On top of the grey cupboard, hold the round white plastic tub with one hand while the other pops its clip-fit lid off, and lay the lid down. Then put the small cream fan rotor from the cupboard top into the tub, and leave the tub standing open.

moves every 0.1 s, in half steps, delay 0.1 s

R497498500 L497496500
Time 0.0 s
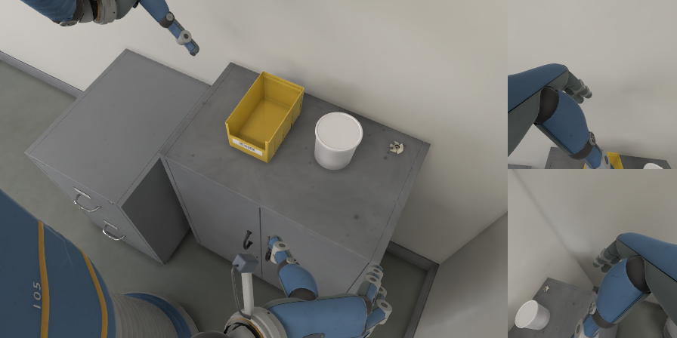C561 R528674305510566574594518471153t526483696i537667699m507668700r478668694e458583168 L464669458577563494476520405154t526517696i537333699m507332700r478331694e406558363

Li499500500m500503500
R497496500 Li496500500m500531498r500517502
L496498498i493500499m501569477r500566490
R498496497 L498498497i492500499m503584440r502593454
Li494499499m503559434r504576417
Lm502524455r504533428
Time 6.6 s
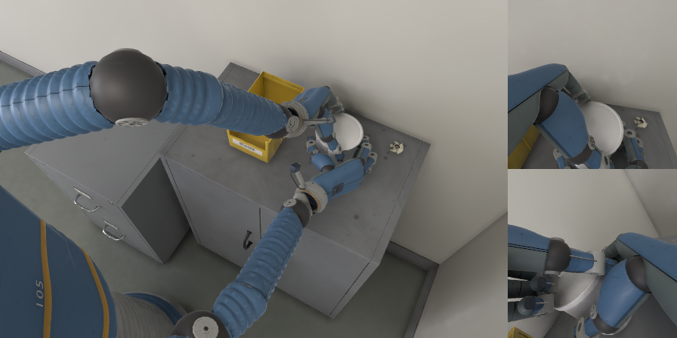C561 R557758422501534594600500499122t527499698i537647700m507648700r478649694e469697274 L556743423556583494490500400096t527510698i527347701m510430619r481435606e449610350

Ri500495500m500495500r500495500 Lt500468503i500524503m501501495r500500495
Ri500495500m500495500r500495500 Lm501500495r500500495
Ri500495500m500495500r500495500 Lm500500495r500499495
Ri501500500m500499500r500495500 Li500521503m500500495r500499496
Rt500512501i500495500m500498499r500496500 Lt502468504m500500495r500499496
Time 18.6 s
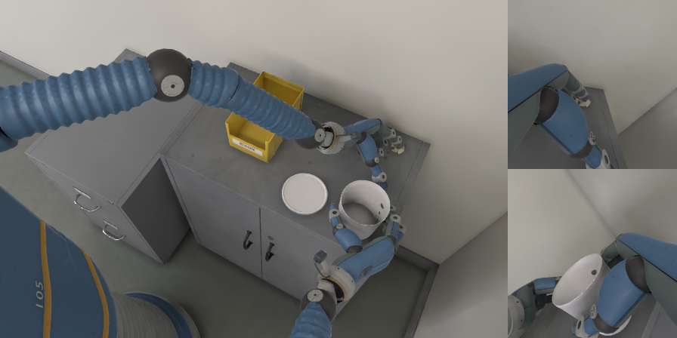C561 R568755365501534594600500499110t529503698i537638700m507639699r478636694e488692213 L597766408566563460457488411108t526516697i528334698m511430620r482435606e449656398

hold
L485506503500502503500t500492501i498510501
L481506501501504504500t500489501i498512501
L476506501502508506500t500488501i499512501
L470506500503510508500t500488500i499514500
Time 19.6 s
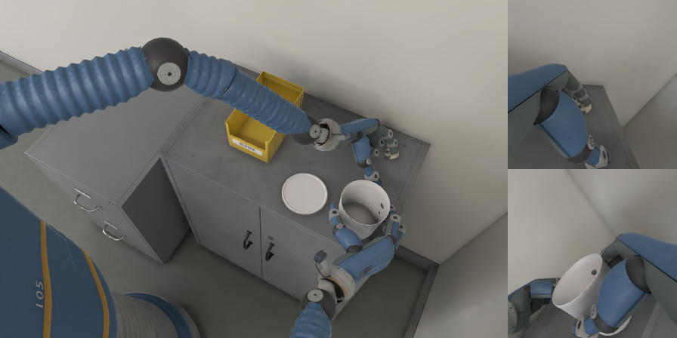C561 R568755365501534594600500499110t529503698i537638700m507639699r478636694e488692213 L592766408559569457448491415073t527488698i528350700m511430620r482435606e446651404

L468506501505514511500t500501500i499505500m500500499
L469506498505514511500t500495500i499515501m500500496r500500496
L467506499505514511500t501485499i500525501m500501495r500500495
L469506498505516511500t501476498i500528501m500501495r500500495
L469506498505516511500m500500495r500500495
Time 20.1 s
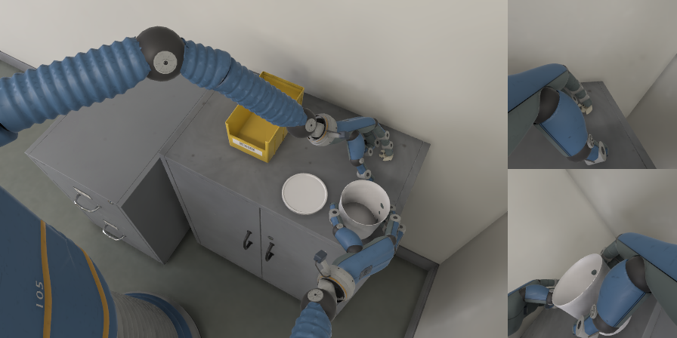C561 R568755365501534594600500499110t529503698i537638700m507639699r478636694e488692213 L586767407550574456440493420048t527474698i529368701m511430615r482435602e445647406

L470504497505516511500t499511501i497498499m500499505r500500505
L470504497507516512500i497490498
L470504497507516512500t499515501i497488498
L470506497508516511500i497492499
L470506497507514510500
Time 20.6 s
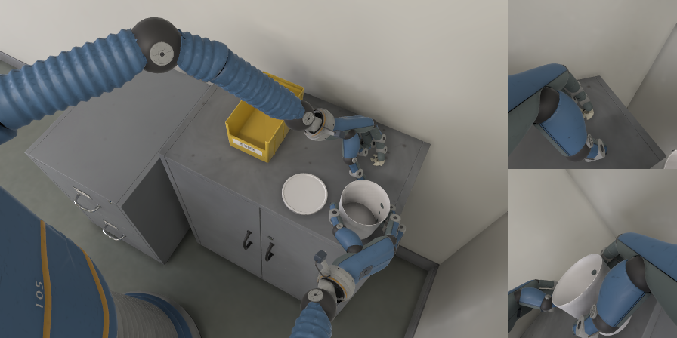C561 R568755365501534594600500499110t529503698i537638700m507639699r478636694e488692213 L581767407541580455432494427054t526479698i527369699m511430619r482435606e444643408

L472506496505514511500
L475508496505512511500
L478508497505512511500i498502500
L480508497i499503500
L482508499500504507500i499506500
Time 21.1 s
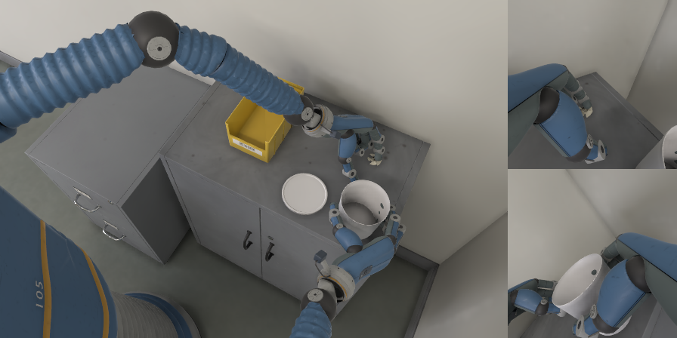C561 R568755365501534594600500499110t529503698i537638700m507639699r478636694e488692213 L578766406533584457425495434058t526480698i526364699m511430619r482435606e444640408

L484502499i499507500
L487492499i499508500
L490474497i499507500
L493452498i500505500
L497446500500500503500i501501501
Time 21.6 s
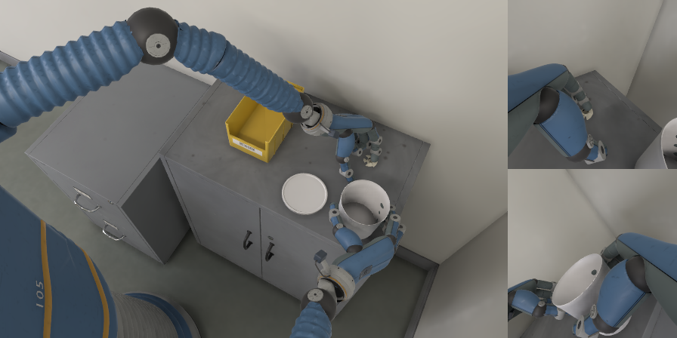C561 R568755365501534594600500499110t529503698i537638700m507639699r478636694e488692213 L576766406531584456425494435054t526480698i525371699m511430619r482435606e443638408

Ri499485500m501492499r500496500 L496460501i501498501
Li501498500
hold
hold
hold
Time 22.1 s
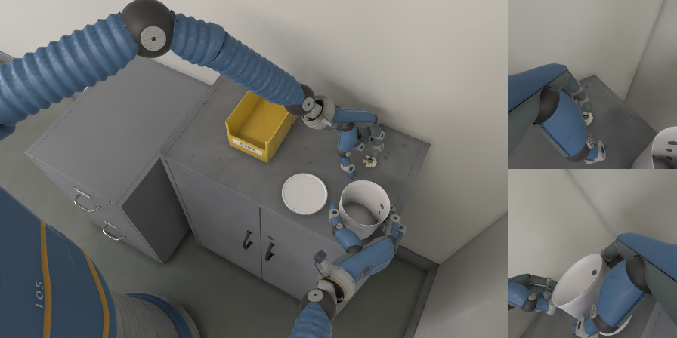C561 R568755365501534594600500499110t529503698i537639700m507639699r478637694e488692213 L576759406530585456425493435054t526480698i526371700m511430619r482435606e443632406

L497502512503492500500t500493499i500508495
L497510527506484498500t502489491i502512489
L497516540509476498500t502488486i503513482
L498520544512474499500t501494490i502504491
L499518543510474500500t499501499i501503491
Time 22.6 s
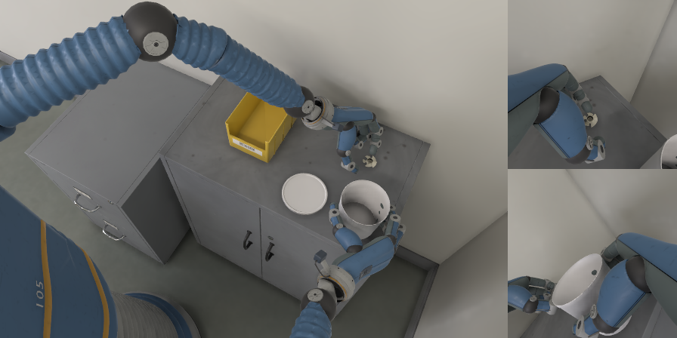C561 R568755365501534594600500499110t529503698i537639700m507639699r478637694e488692213 L576762411534586461431495428033t528467687i529386684m511430619r482435606e446632400

L498514538510476500500t500498497i501502495
L498510534510480500500t502494489
L497506527509484498500t501493495i500503501m500500499r500500499
L496502518507490500500t500500498i500501500m500500501r500501500
Lt500499498r500500501
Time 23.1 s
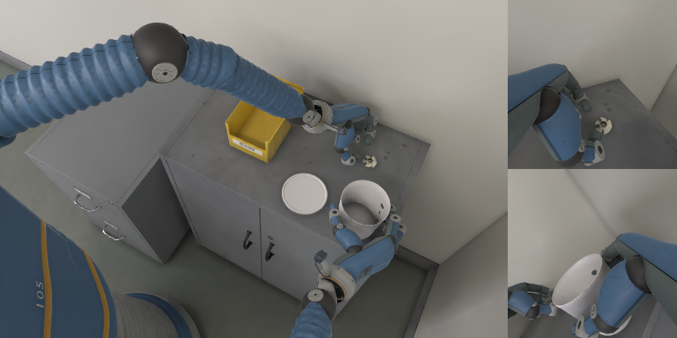C561 R568755365501534594600500499110t529503698i537639700m507639699r478637694e488692213 L577765419540587471442499418027t529462680i530389679m511430619r482435606e451634389

Lt500494500i501506497m500500497r500500498
Lt501499497i500499500m499500500r500499500
Lm500500501
Lt500503497m500500502r500500501
hold
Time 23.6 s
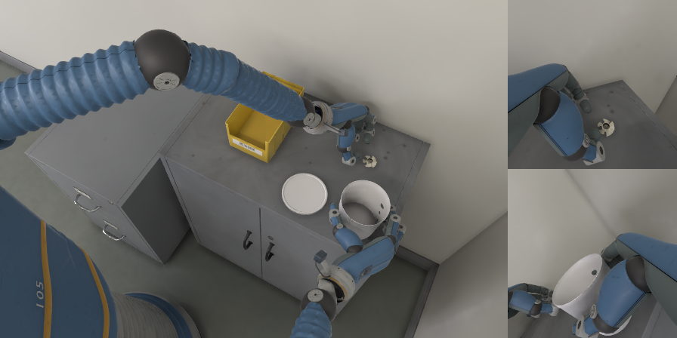C561 R568755365501534594600500499110t529503698i537639700m507639699r478637694e488692213 L577765420540588473443500418026t530461677i530389678m511430620r482435606e451634387

hold
L496498501
hold
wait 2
L510504493500498500500
L523512483
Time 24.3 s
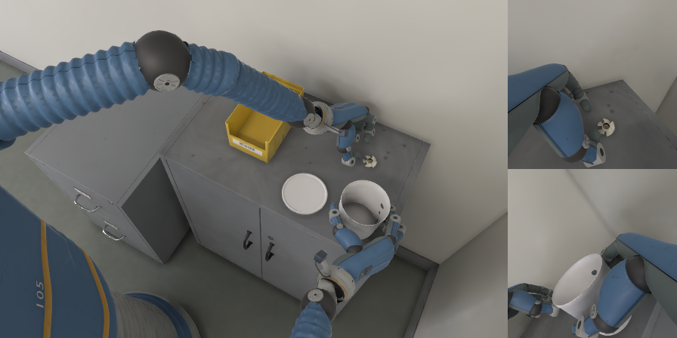C561 R568755365501534594600500499110t529503698i537639700m507639699r478637694e488692213 L577766420540588473443500418027t529462676i530389678m511430620r482435606e452635386

L534520475
L535524474
L526528478
L515532484
L502530493
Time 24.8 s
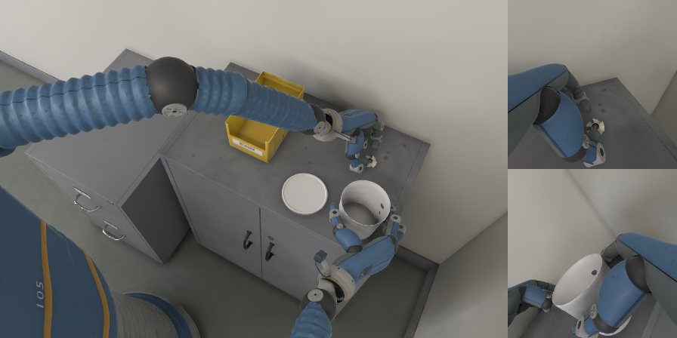C561 R568756365501534594600500499110t529503698i537639700m507639699r478637694e488692213 L584771416539588472443499418027t529462676i530388678m511430620r482435606e454645379

L496524498
L492512503
hold
hold
Lt500497501i500503501
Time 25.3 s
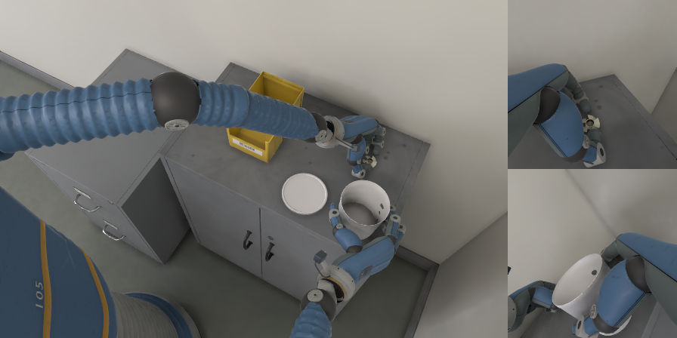C561 R568755364501534594600500499110t529503698i537639700m507639699r478637694e488692213 L585774415540588473444500417027t530462676i531389678m511430620r482435606e455650377

Lt500496501i500504501
L491506502t500496500i500504500
Lt499494500i500505500
Lt499494500
L490506503i500504500
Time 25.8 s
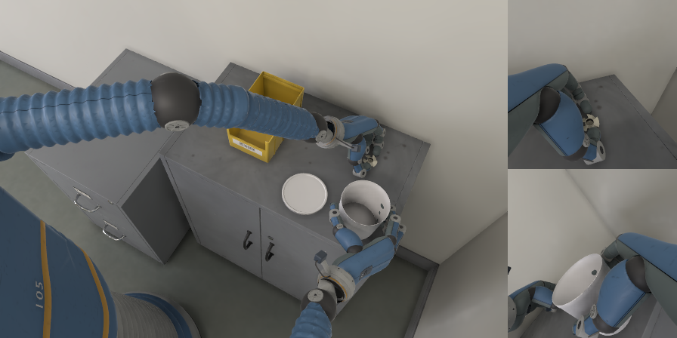C561 R568755365501534594600500499110t529503698i537639700m507639699r478637694e488692213 L586775415540588473444500417020t530458676i531393678m511430620r482435606e455651377

Lt499501500i500500501
Lt499500499i500502499m500500497r500500498
Lt499499499m500501495r500500495
Lt499497500i500503500m500501495
Li500502500m500500495r500500495
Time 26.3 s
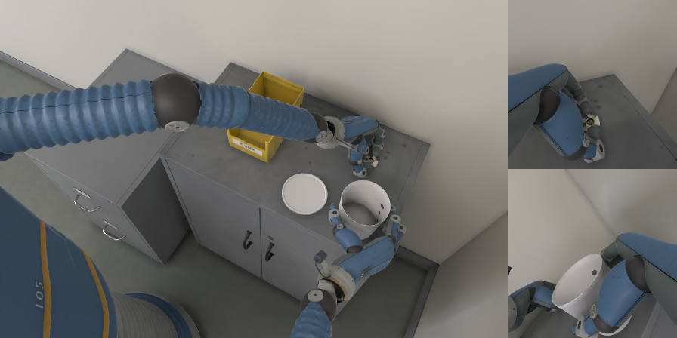C561 R568755365501534594600500499110t529503698i537639700m507639699r478637694e488692213 L586775414540588473444500417016t530455675i531396677m511430617r482435604e455651377

Lm500500495r500500495
Li500502500m500500495r500499495
L491500504m500500495r500499496
L489492505
L489482505t499497500i500503500m500499497r500498498
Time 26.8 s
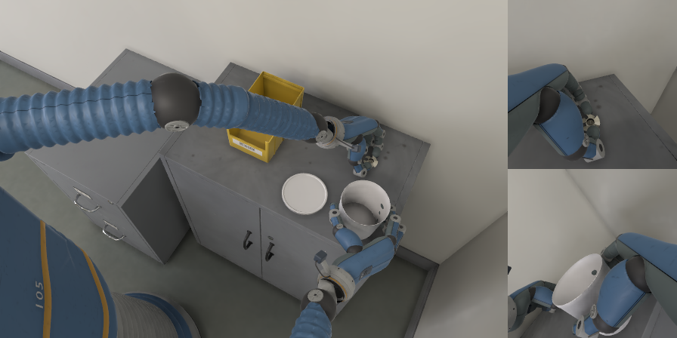C561 R568755365501534594600500499110t529503698i537639700m507639699r478637694e488692213 L586775414540588473444500417015t530455676i531397678m511430608r482434596e455650377

L486470508
L484456512t500496499
L479452513t501497499
L484462509i500502499m500500502r500501501
L489480505r500501502
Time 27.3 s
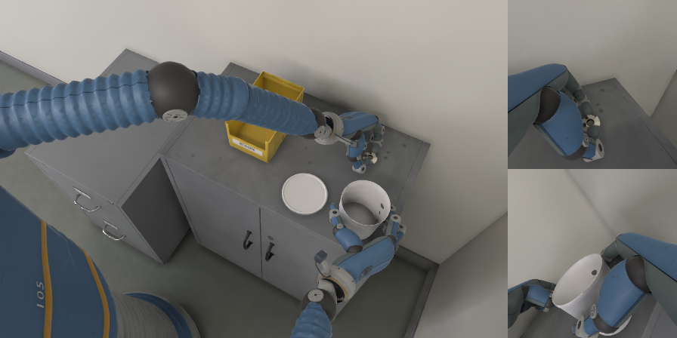C561 R568755365501534594600500499110t529503698i537639700m507639699r478637694e488692213 L584768416540588473444501417015t530454676i531397678m511429606r481432594e454641378

Li500503499
Li500502499
Lm500500501r500500501
hold
Lm500500502
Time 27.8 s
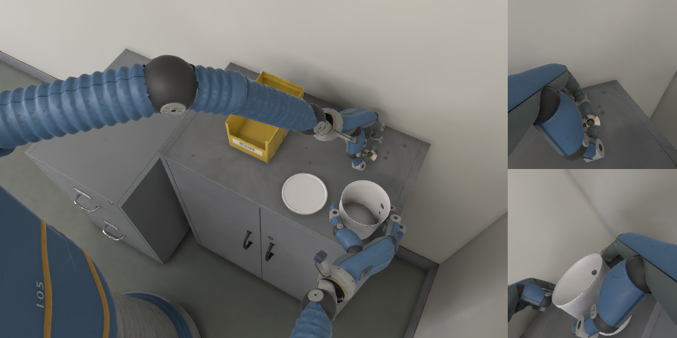C561 R568755365501534594600500499110t529503698i537639700m507639699r478637694e488692213 L583767416540588473444500417015t530454676i531397678m511429608r482433596e454641379

L492494503
hold
L494494502
hold
L494494502
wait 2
R494482499497500492500 L482486496499500498500
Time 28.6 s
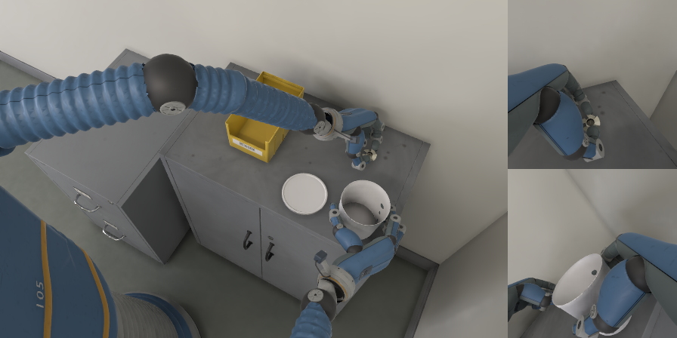C561 R568755365501534594600500499110t529503698i537639700m507639699r478637694e488692213 L583767416540588473444500417015t530454676i531397678m511429610r482433597e454640379

R494470499492500486500 L468476486498498497500
R493464500488500477500 L449462475495498494500
R492468503484500472500 L436454467494498492500
R492478503482498469500 L426446460494498492500m500500499
R494482505481498467500 L420442455492500493500t501497499i501503499m500500498r500500499
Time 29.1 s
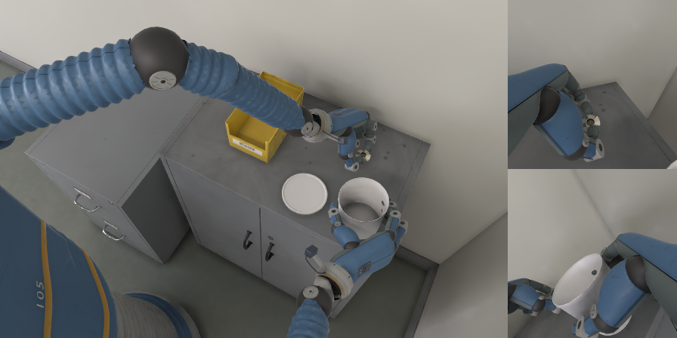C561 R568751364507540591599486499110t529503698i537639700m507639699r478637694e490686213 L575761412544585473445502416015t530454676i531397678m511429610r482433597e451629384

R494486502481498467500 L418438449491500492500t501496499m500500497r500500498
R493486500482500466500 L415436446490500493500i501504499m500500496r500499497
R491488502482500466500 L416436440488500491500i500504499m500500496r500499496
R492488503482500466500 L418436439488500491500m500499496
R492488503481500467500 L426440433486500488500m500499497r500499497
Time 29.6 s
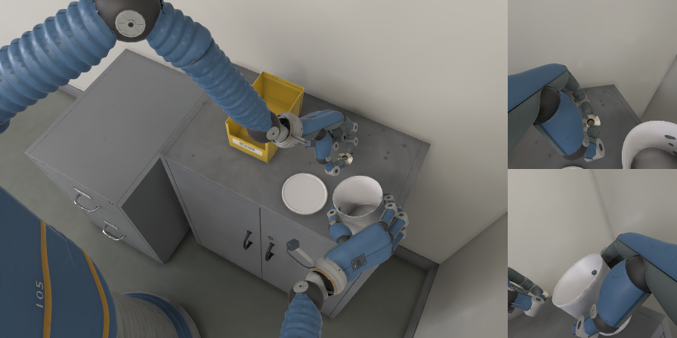C561 R567750365520551584591459503110t529503698i537639700m507639699r478637694e492681216 L557746399553580470448502415015t530454676i531398678m511429604r481432592e440606394

R492490503481498467500 L436444426487500485500
R492490503482500469500 L454454417484498482500
R493490500483500470500 L474466410483498480500e500514517
R493492500485500473500 L496486414483498480500
R494492499486500478500 L514502425485498483500
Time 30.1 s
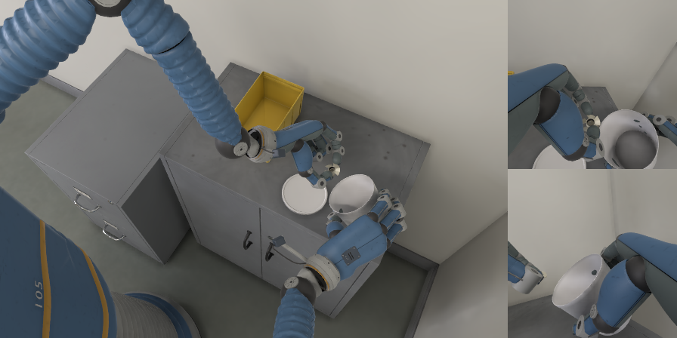C561 R567749365532555577579440510110t529503698i537639700m507639699r478637694e492678220 L548736383564569465451501413015t530454676i531398678m511428602r481431590e436601398

R496494501489498481500 L526518444
R496494501491500484500 L530524460
L527524475i500503499
L520518483t500495498
L510510490m500500499
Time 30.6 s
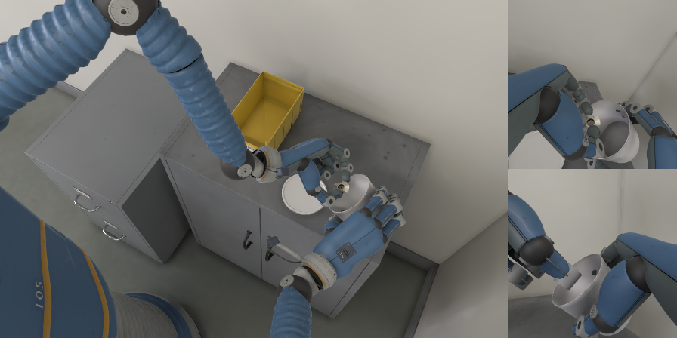C561 R567748365538556573573433514110t529503698i537639700m507639699r478637694e493677222 L554741374567565462451500413015t530454676i531398678m511428602r481431590e441609396

hold
Lt500497499i500502500m500500501r500500501
L497498500t500498499m500501504r500501503
Lm500501505r500502504
Lm500501505r500502504
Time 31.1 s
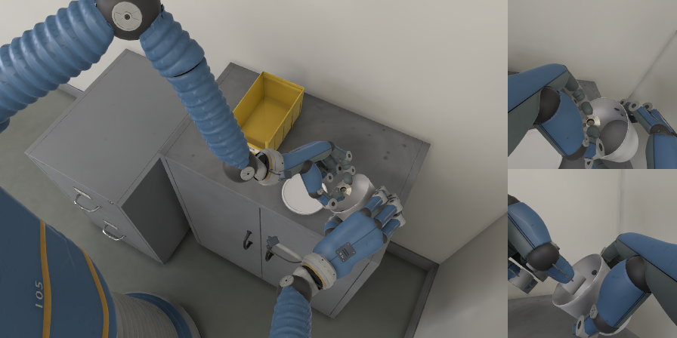C561 R567748365538556573573433514110t529503698i537639700m507639699r478637694e493677222 L555742374567564462451500413015t530454676i531397679m511429605r481433593e442610395

Rt498530500i501484500m500492499 Lr500501503
R498496497 L499498498
hold
R498498497 Lm500500502r500500501
L499498498
hold
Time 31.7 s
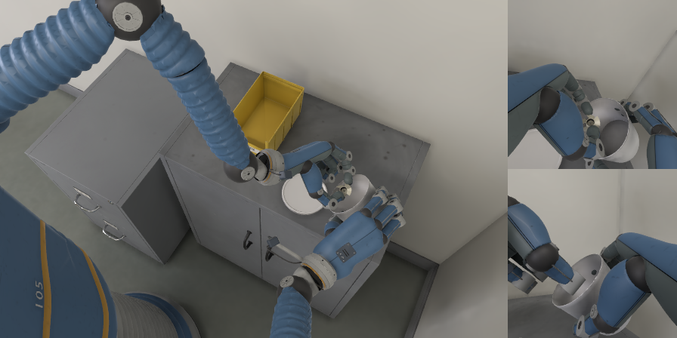C561 R567749365538556573573433514110t528503698i537638700m507640699r478637694e493677221 L555742374567564462451500413015t530454676i531397679m511430610r481434597e442611395

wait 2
Lt500499500i500501500
Rt500530500 Lt500501500i500501500
Lt500502500i500498500
Lt500503500i500497500
Lt500504500i499495500
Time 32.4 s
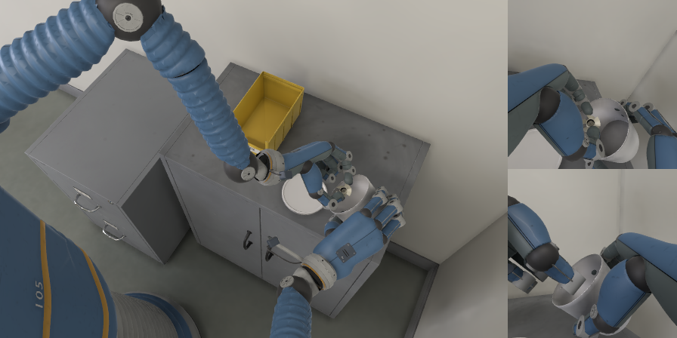C561 R567749365538556573573433514110t528503698i537638700m507640699r478637694e493677221 L556742374567564462451500413018t530456676i531396679m511430610r481434597e442611395

Lt500508502i499491501m500500504r500501504
Lt500506502m500500507r500501506
Lm500500507r500501507
Lm500500505r500501505
hold
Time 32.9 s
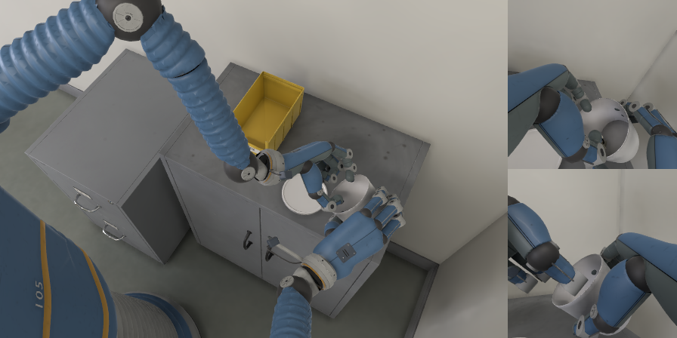C561 R567749365538556573573433514110t528503698i537638700m507640699r478637694e493677221 L556742374567564462451500413029t530463678i530387680m511430618r482435605e442611395

Lm500500502r500500502
Rt501530500i500485500
Lt499500500
hold
hold
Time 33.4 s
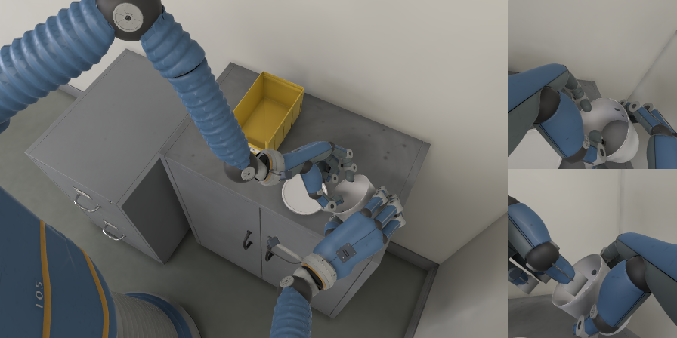C561 R567749365538556573573433514110t528503698i537639700m507639699r478637694e493677221 L556742374567564462451500413029t529463678i530387680m511430620r482435606e442611395

R497494510504500505500 L475476511t499503508i497492515
R497494520508500514500 L452454523t498514519i496485520
R496492535512500523500 L430430539t499517517i497483515
R495492544516500528500e492522533 L417420549i499486506
R494492552519500533500 L412414550t499508502i500495501
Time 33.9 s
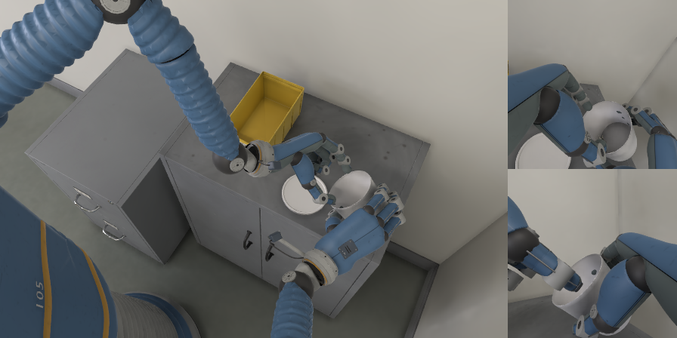C561 R567748369533556576578439511110t528503698i537639700m507639699r478637694e492677223 L548735378567564463452500413053t528479697i526369700m511430620r482435606e438604399

R495496554520500535500 L411414551t499502500
R495496554520500535500 L412414550t499502500i500502499
R493496558520502535500 L414414548
R492498563520502535500 L414416548
R487500574520502535500 L414418546
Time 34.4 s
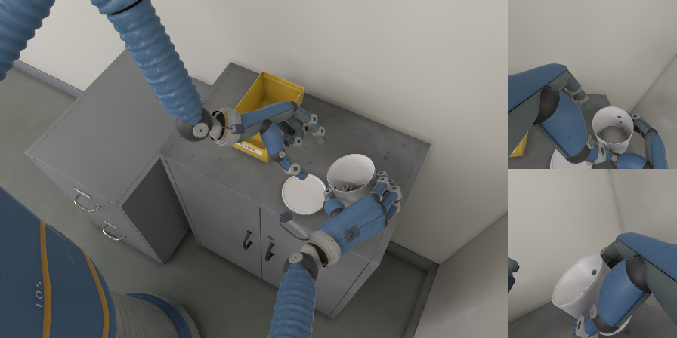C561 R565748384517550585593463504110t528503698i537639700m507639699r478637694e490682232 L527716390567564463451500413059t527483698i526368700m511430620r482435606e415584412

R483506585519502536500 L422424542
R478508595520502535500 L432434535
R475512601518504531500e452548610 L446444527
R471516603516504528500e442552617 L457456522
R471516596513504525500e438548618 L474472512
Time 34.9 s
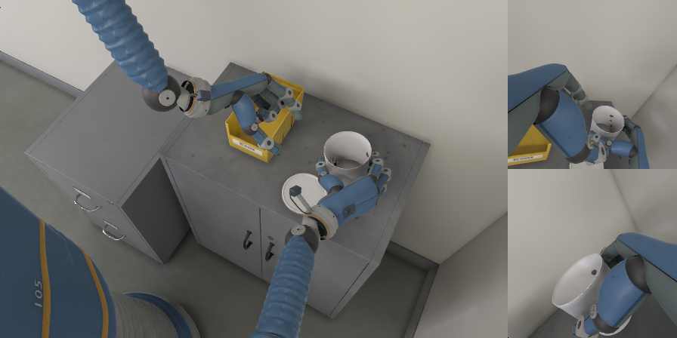C561 R561750405504540591599488501110t528503698i537639700m507640699r478637694e484689250 L513703398567564462451500413059t527483698i526368700m511430620r482435606e396573418

R472516587513504521500e432546617
R477518567511504515500
R481524549507504510500
R487526527 L499494496
R488524511
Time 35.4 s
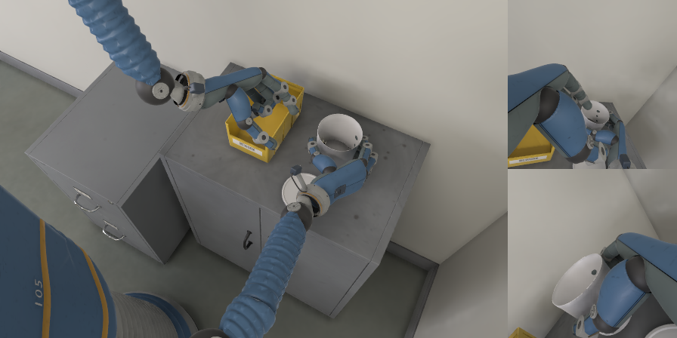C561 R557755420499534594600499501110t528503698i537639700m507640699r478637694e473697268 L512701399567564462451500413059t527483698i526368700m511430620r482435606e394572419

R490516500
R492506496
hold
R495492494500502500500
hold
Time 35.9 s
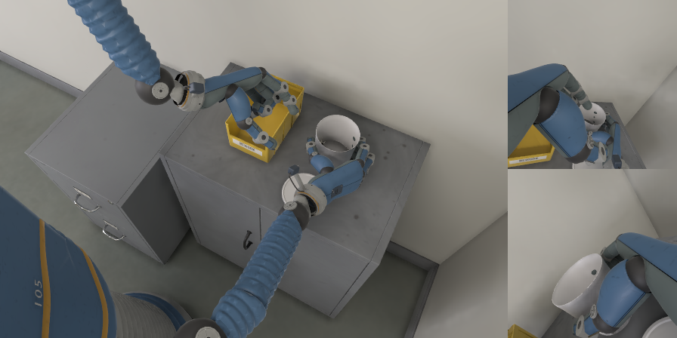C561 R556758421501534594600499500110t529503698i537639700m507640699r478637694e469700271 L512701399567564462451500413059t527483698i526368700m511430620r482435606e394572419

hold
R494492495
L498496497
L496496495
L498496494
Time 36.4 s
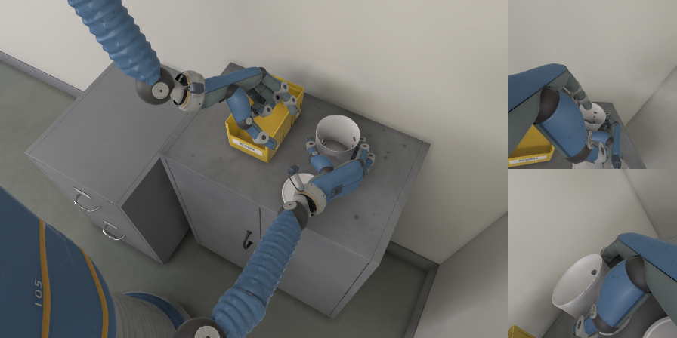C561 R556758421501534594600499499110t529503698i537639700m507639699r478637694e469700271 L512701399567564462451500413059t527483698i526368700m511430620r482435606e394572419

hold
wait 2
R492492493
hold
R496490491
hold
